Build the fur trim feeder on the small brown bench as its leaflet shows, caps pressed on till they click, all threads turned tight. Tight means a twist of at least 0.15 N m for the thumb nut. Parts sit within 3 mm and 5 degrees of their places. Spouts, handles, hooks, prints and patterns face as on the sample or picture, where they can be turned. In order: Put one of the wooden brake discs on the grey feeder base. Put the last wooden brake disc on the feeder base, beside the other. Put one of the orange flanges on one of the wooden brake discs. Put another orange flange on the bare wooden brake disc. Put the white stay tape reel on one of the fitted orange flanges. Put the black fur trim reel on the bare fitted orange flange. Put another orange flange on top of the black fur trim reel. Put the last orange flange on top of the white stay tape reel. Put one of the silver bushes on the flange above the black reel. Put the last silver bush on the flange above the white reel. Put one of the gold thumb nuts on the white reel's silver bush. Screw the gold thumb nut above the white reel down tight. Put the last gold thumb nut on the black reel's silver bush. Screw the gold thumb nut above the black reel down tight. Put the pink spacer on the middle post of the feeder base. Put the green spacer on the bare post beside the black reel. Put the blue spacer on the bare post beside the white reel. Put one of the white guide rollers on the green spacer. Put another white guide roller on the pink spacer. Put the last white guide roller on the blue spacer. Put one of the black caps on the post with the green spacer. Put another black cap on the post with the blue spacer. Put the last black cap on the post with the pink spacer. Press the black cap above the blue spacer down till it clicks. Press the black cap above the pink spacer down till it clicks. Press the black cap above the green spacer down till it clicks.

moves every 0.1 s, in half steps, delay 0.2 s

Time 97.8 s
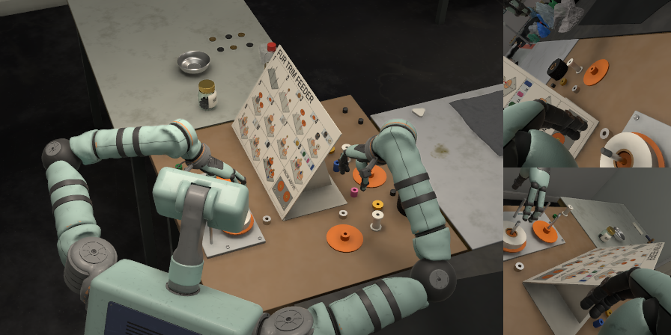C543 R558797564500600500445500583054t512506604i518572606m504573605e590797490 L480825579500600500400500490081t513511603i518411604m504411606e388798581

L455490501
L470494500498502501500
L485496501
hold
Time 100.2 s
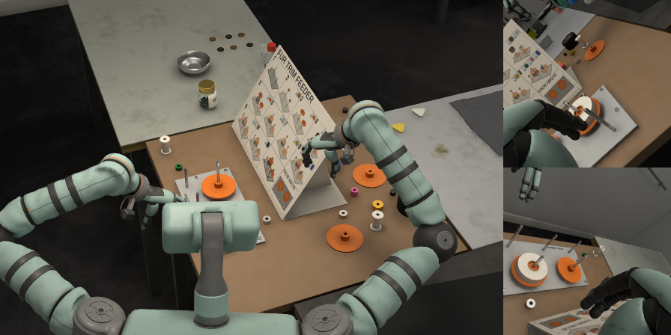C543 R540797572500600500419500558054t512506604i518572606m504573605e596797515 L450823554500600500409500459081t513511603i518411604m504411606e364797516

R566522510500504500500t500485499i500515499m500515500
R585528516500506500500t500488499i500512499m500512500
R593534522500506500500
R592538529502506499500
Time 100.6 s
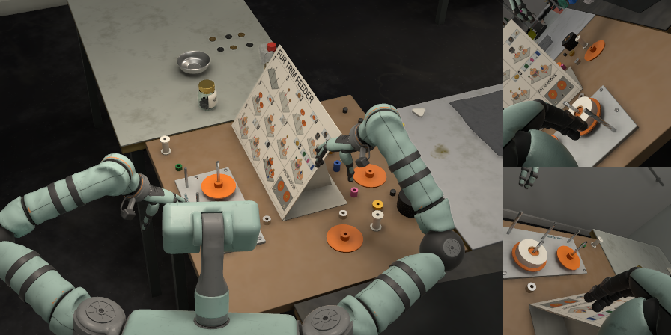C543 R551801574500600500420500560079t512494604i518586605m504585606e599799511 L450823554500600500409500459081t513511603i518411604m504411606e364797516

R588542535502508499500
R584544540502512499500
R583546542502514499500
R582548541499514498500
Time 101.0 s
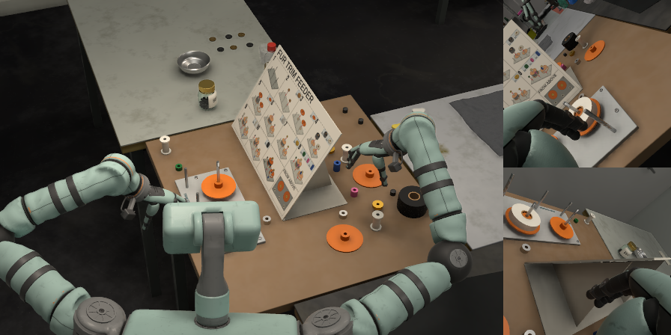C543 R571810582499600500424499564081t512490603i518588605m504589605e603803507 L450823554500600500409500459081t513511603i518411604m504411606e364797516

R581550539499514498500
R579552535501514497500
R575554531501512497500
R570554527501508497500
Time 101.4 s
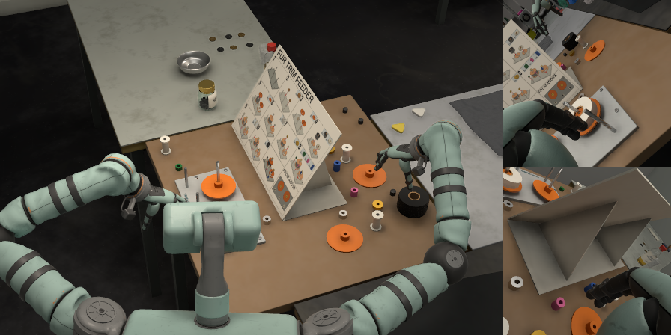C543 R590822591499600500431499572081t512490603i518588605m504589605e602807509 L450823554500600500409500459081t513511603i518411604m504411606e364797516

R553550520501506497500
R534544514
R514536506
R502526499
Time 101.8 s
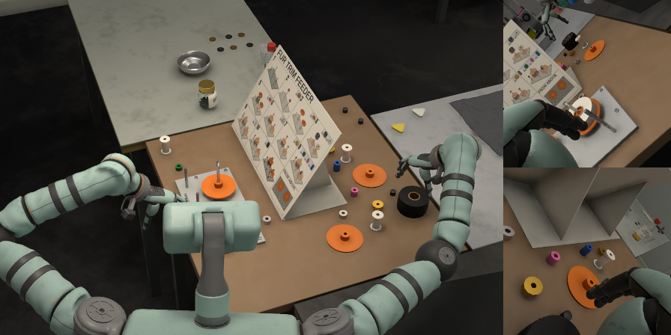C543 R604834596499600500435500576081t512490603i518588605m504589605e599811514 L450823554500600500409500459081t513511603i518411604m504411606e364797516

R496514497
R496502497
hold
hold
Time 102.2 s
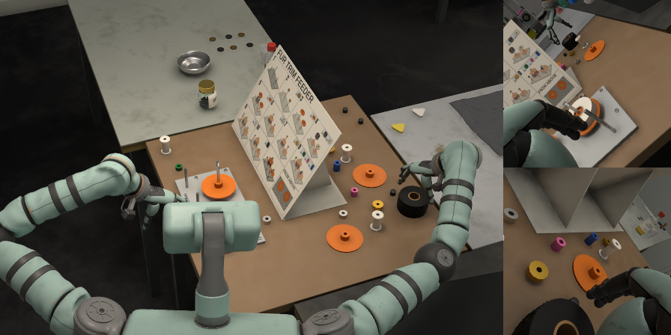C543 R605840597500600500435500576081t512490603i518588605m504589605e599814515 L450823554500600500409500459081t513511603i518411604m504411606e364797516

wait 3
R498508496
R498520496
R496526497
R496524497
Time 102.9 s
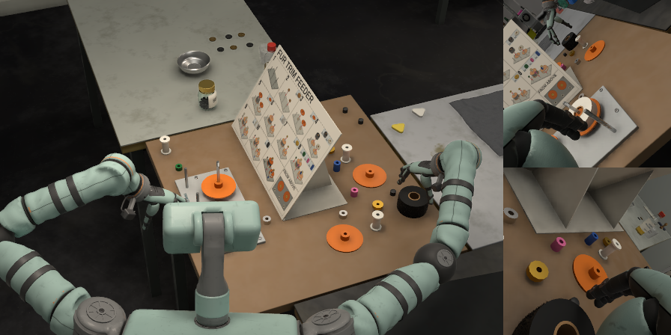C543 R605841597500600500435500576081t512490603i518588605m504589605e599815514 L450823554500600500409500459081t513511603i518411604m504411606e364797516

R498518496
R498510496500502500500
hold
hold
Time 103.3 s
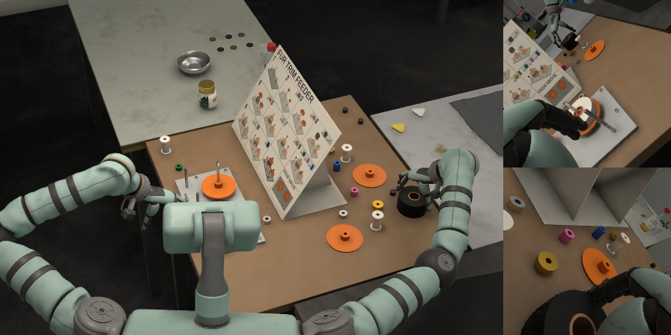C543 R605846597500600500435500576081t512490603i518588605m504589605e599818514 L450823554500600500409500459081t513511603i518411604m504411606e364797516

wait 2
Rt500509501i500494501m500495500
Ri500488501m500489500
Ri500491501m500488500
Rt500507502i499500500m500501500
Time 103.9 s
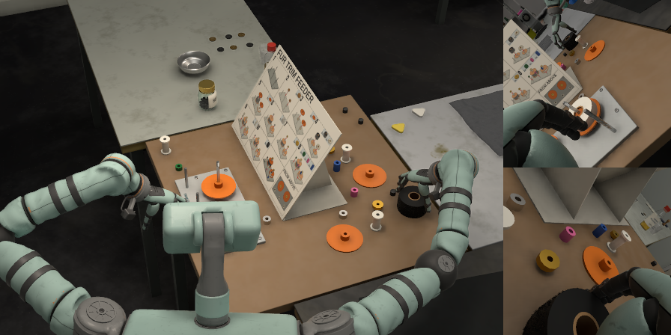C543 R605847597500600500436500576081t512492604i518586605m504588605e600818513 L450823554500600500409500459081t513511603i518411604m504411606e364797516

Rt501515502i500499501m500503500
Rt501522502i500492502m500500501
R498486496t501518502i500487503m500497501
R498468496t501518500i499484502m500494500
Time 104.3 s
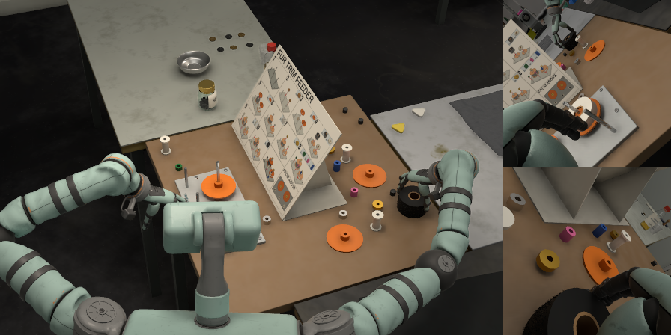C543 R605847597500600500436500576074t512497605i518585606m504583605e600818513 L450823554500600500409500459081t513511603i518411604m504411606e364797516

R498440496
R498412496
R491398496t501519501i499488502
R482394491
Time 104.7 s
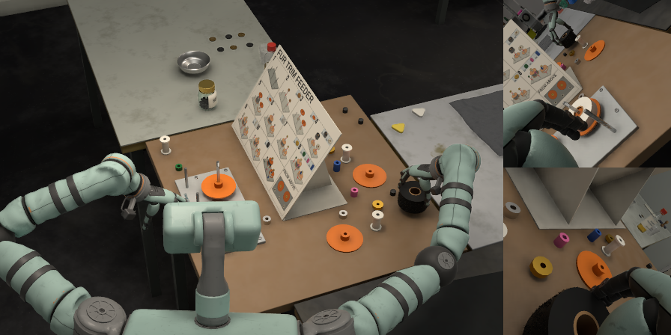C543 R605841597500600500436500577071t512499605i518582606m503582606e599815514 L450823554500600500409500459081t513511603i518411604m504411606e364797516

R468396487500502500500
R453400484
R443406482500502500500
R438410480
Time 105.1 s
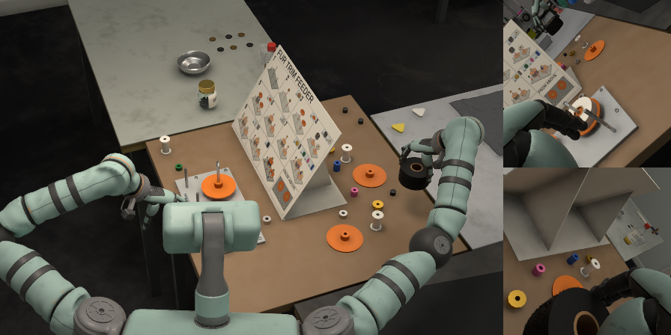C543 R601818596500600500436500577071t513499605i518583606m503582606e595804517 L450823554500600500409500459081t513511603i518411604m504411606e364797516

R434412478e487462500
R432412477
R430416478
R424420479
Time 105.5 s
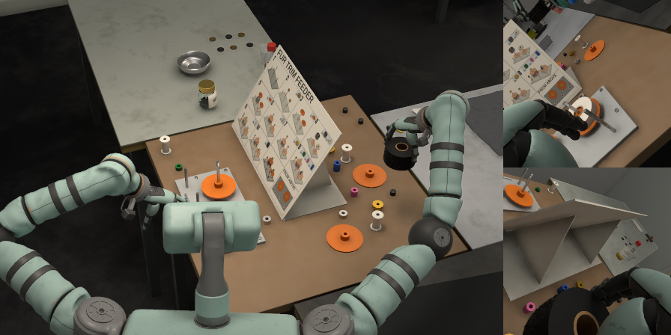C543 R588799593500600500437500578071t513499605i518583606m503582606e594795517 L450823554500600500409500459081t513511603i518411604m504411606e364797516

R417428483
R410438484500502500500
R403454487
R399470492501502502500
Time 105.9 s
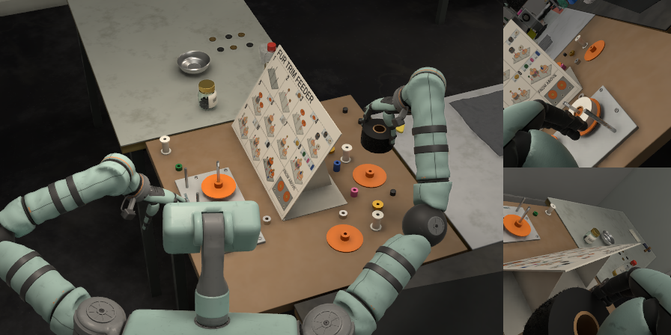C543 R572782589500600500437500578071t513499605i518583606m503582606e589787518 L450823554500600500409500459081t513511603i518411604m504411606e364797516

R394490496501506502500
R394512501501508502500
R397526506501508502500
R400534512498508501500
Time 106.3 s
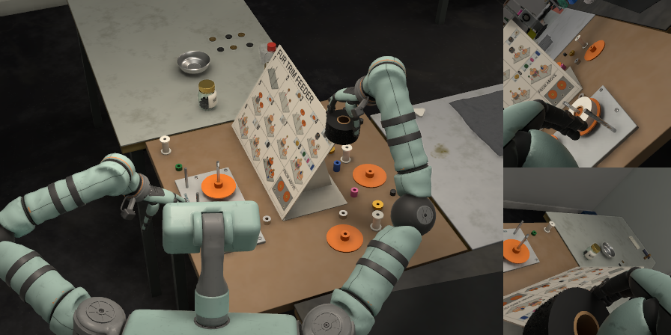C543 R550776587501600500440500580071t513499605i518583606m503582606e583783522 L450823554500600500409500459081t513511603i518411604m504411606e364797516

R403536517498510501500
R403538521501510502500
R405538525503510501500
R407540530501510502500
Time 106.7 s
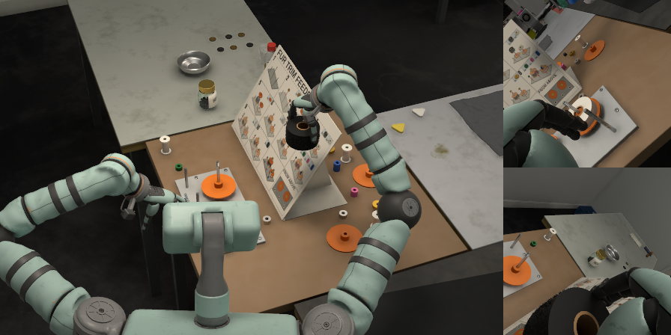C543 R527783590501600499445501584071t513499605i518583606m503582606e576785527 L450823554500600500409500459081t513511603i518411604m504411606e364797516

R409540534501508502500t500519500
R411540537500508500500
R413542541502508499500
R413544541503506501500
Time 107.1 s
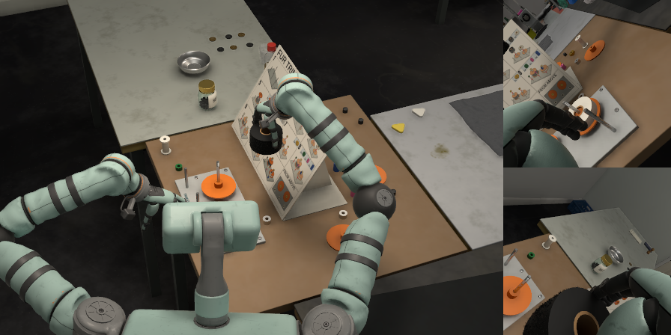C543 R506793597500600500451500587071t512499605i518583606m503582606e564787534 L450823554500600500409500459081t513511603i518411604m504411606e364797516

R419542540
R428542535503504501500
R446542526
R468544517
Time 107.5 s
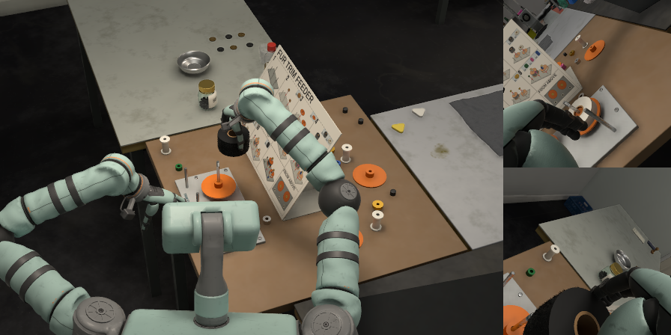C543 R487803606500600499455500589071t512499605i518583606m503582606e545790539 L450823554500600500409500459081t513511603i518411604m504411606e364797516

R488540506
R500532500
R504520498
R503506496
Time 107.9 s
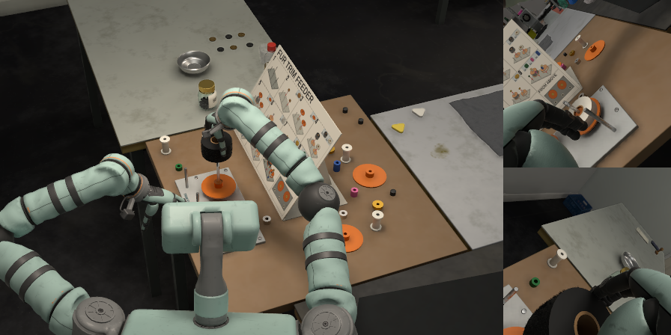C543 R478812611500600500456500590071t512499605i518583606m503582606e537795541 L450823554500600500409500459081t513511603i518411604m504411606e364797516

hold
hold
hold
hold
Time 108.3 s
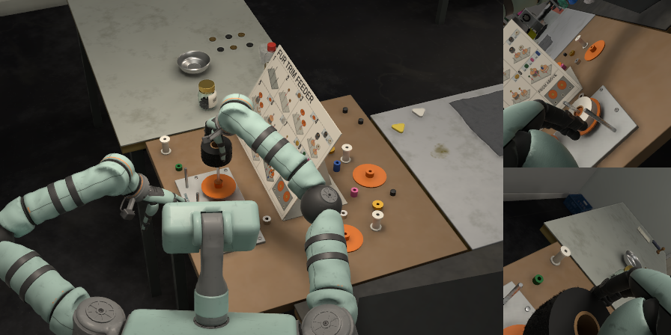C543 R478815611500600501456499590071t512499605i518583606m503582606e539797541 L450823554500600500409500459081t513511603i518411604m504411606e364797516

hold
R507496496
hold
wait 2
R503506496
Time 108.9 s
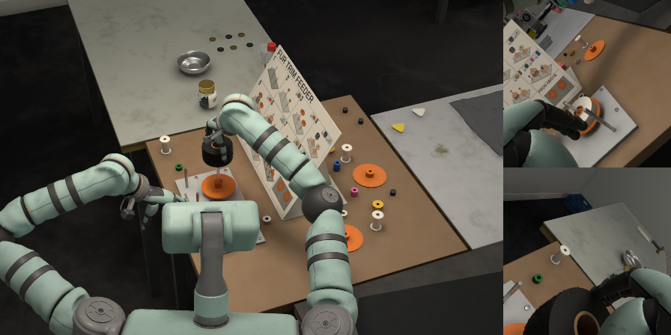C543 R478815611500600501456499590071t512499605i518583606m503582606e539797541 L450823554500600500409500459081t513511603i518411604m504411606e364797516

R504518495
R503530496
R501536497
R503542496
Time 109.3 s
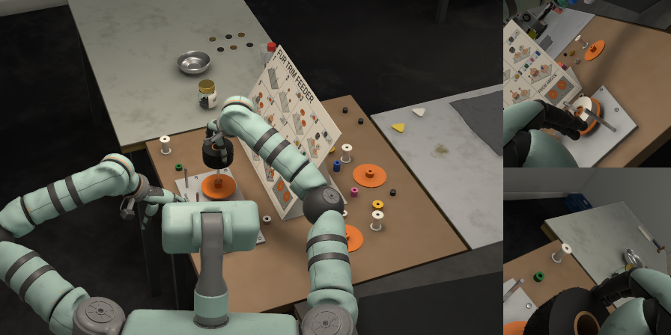C543 R479818611500600501456499590071t512499605i518583606m503582606e540798542 L450823554500600500409500459081t513511603i518411604m504411606e364797516

R503544496
R503542496
R503536496
R503526496
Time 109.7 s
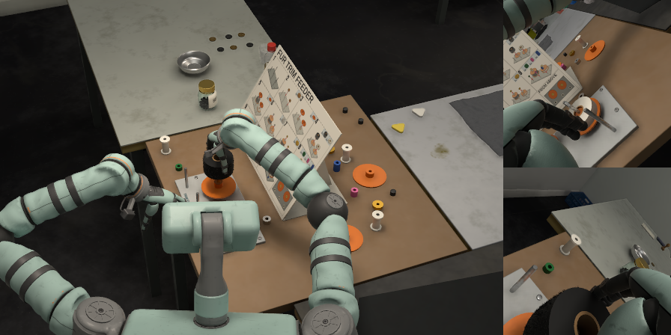C543 R479829611500600501456499590071t512499605i518583606m503582606e543805542 L450823554500600500409500459081t513511603i518411604m504411606e364797516

R501516497
R501506497
hold
Rt502518501
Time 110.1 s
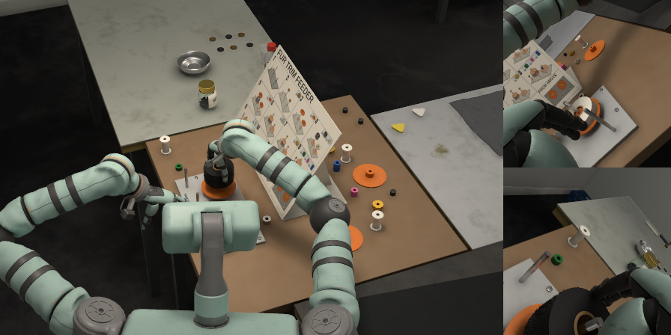C543 R479834611500600501456499590071t512499605i518583606m503582606e544808543 L450823554500600500409500459081t513511603i518411604m504411606e364797516

hold
hold
R503500496
R503502496
